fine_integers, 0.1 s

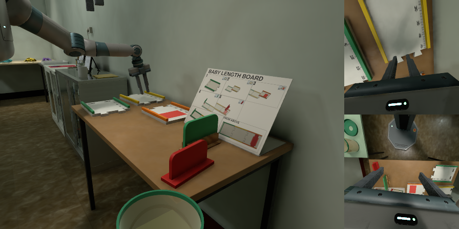R 360 36 495, 0 0 -100, 0 100 0, 128. L 734 568 85, 22 1 -98, 97 4 22, 32. Base. Camera 204 -731 383, 47 83 -31, 87 -49 1
35993,3610,49476,3,-31385,35,12800,73449,56758,8531,20605,21525,2456,3246,0,0,0

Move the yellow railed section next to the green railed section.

36001,3573,49476,4,-31375,43,12800,69027,61927,8329,19720,22312,2549,3297,3,-6,0
